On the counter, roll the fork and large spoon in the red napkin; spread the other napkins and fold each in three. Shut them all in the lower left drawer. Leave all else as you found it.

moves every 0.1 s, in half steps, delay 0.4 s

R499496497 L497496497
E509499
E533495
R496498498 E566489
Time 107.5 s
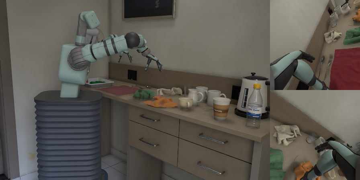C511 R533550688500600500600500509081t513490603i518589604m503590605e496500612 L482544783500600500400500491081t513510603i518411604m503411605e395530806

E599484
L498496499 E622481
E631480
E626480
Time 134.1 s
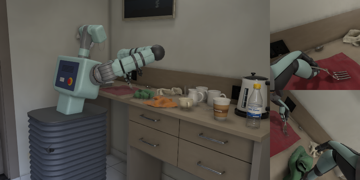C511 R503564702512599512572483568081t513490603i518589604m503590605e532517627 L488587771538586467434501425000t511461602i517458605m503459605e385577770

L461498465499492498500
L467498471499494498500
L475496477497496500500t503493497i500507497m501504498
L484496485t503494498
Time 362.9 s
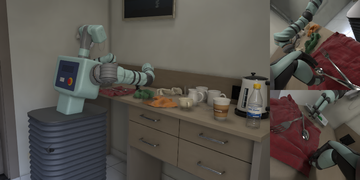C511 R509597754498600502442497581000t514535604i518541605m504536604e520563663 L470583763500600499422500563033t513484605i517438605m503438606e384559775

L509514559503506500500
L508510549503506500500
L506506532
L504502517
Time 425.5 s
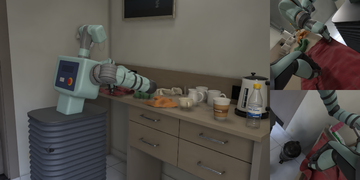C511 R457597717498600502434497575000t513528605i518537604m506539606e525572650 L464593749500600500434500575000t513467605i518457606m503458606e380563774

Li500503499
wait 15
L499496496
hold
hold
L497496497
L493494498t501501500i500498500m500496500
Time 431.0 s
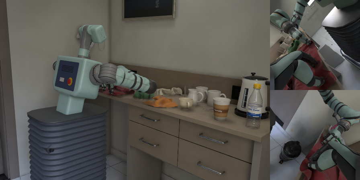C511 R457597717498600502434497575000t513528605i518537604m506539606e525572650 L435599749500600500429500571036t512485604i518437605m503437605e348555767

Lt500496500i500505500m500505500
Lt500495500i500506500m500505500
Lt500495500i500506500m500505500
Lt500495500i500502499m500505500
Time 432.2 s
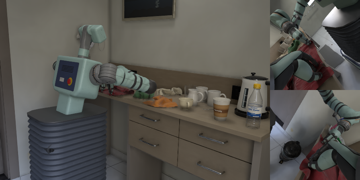C511 R457597717498600502434497575000t513528605i518537604m506539606e525572650 L435599749500600500429500571014t513473605i518441605m503452606e348555767

Lt500494500
hold
Lt500495500m500501500
Lt500494499
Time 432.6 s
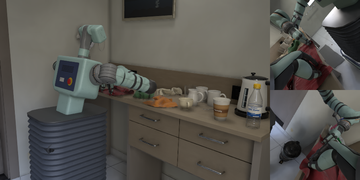C511 R457597718498600502434497575000t513528605i518537604m507539606e525572650 L435599749500600500429500571009t513468605i518440606m503453606e348555767

Lt501493498i500503500m500503499
Lt501489496i500506499m500505498
Li500506499
Lt501491496
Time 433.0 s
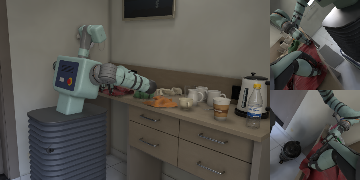C511 R457597717498600502434497575000t513528605i518537604m507539606e525572650 L435599749500600500429500571006t513465605i518440605m503452606e348555767

hold
Lm501505498
hold
hold
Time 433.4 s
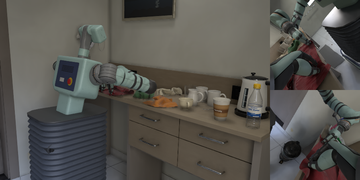C511 R457597718498600502434497575000t513528605i518537604m507539606e525572650 L435599749500600500429500571000t514459603i518445604m503452605e348555767

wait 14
R500496497t502519493 L500498500t500491496i499504499m500506498
R502492499i498492496m498493496 L500496500t500490496m500507498
R503488500t501518494 L500492500501498502500
R503486500500502500500 L503486500
R503482500500504500500 L503480500i500504499
R504478502 L501476502
R504474505500504500500t502517494i498493497 L503472503
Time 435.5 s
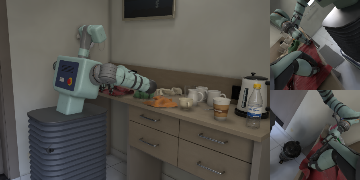C511 R458597718498600502434497575000t513528605i518537604m507539606e525572651 L435598749500600500429500571000t514458603i517446604m503452606e348555768

R505472506500504500500 L505470503500498500500
R508468506500504500500 L507468505
R511464509500504500500 L508466506500498500500
R512464511500504500500m498494497 L509466508
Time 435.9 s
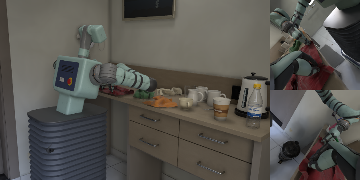C511 R458593719498600502435497576000t513528605i518537604m507539606e526569651 L436594750500600500429500570000t514458603i517446604m503452606e349553768

R513466512500504500500 L511468509
R516466513 L512470511
R516466513500504500500 L512470511500498500500
R515466514 L512470511
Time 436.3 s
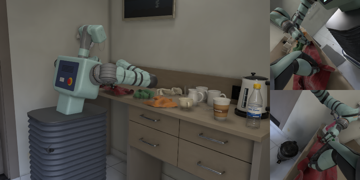C511 R460586721498600502438497578000t512528605i516538604m506539606e526563653 L438588752500600500428500569000t514458603i517446604m503452606e350551769

R513466512503502500500 L512470511
R516466513503504500500 L513470512
R519470513500504500500 L515474514502498499500
R520474517 L517478514
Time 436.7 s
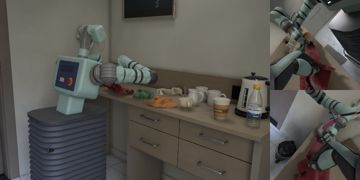C511 R464578725498600502440498580000t512528605i516538604m505539606e527556655 L441581755500600500427500569000t514458603i517446604m503452606e354549770

R523478520500504500500 L519480516
R524478522 L519482518
R525480520502504499500e495498510 L519482518500498500500
R524482519 L520482517
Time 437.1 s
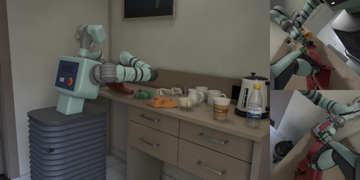C511 R468573729498600502442497581000t512528605i516538604m505539606e527553656 L444576758500600500427500568000t514458603i517446604m503452606e357548772

R524482522500502500500 L521484519
R524480522500504500500 L521484519
R524484522 L521486519
R527490522502504499500 L521490519503498500500
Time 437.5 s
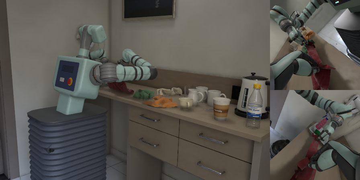C511 R473569734498600502444497583000t512528605i516538604m505539606e526551657 L448573763500600500426500568000t514458603i517446604m503452606e363548773

R527494522 L521494519
R525498523502504499500 L521498519500498500500
R527500525 L521500521
R528500523500504500500 L521500521
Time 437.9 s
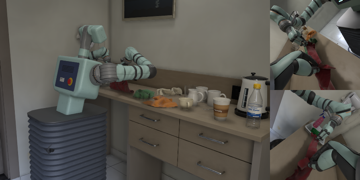C511 R479566740498600502446497584000t512528605i516538604m505539606e525549660 L454570768500600500426500567000t514458603i517446604m503452606e371549775

R527500522 L523500520502498499500
R527502522502504499500 L523502520
R527504522 L521502519
R524508522502504499500 L520504517
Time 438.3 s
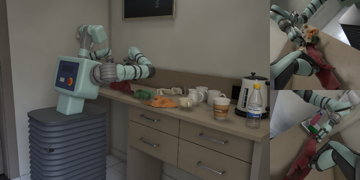C511 R485566746498600502448497585000t512528605i516538604m505539606e523549662 L458570773500600500426500567000t514458603i517446604m503452606e375549775

R523512520500504500500 L520510517
R524516519500504500500 L517512517502498499500
R521518519502504499500 L516514515
R521518519502504499500 L517514517501498502500
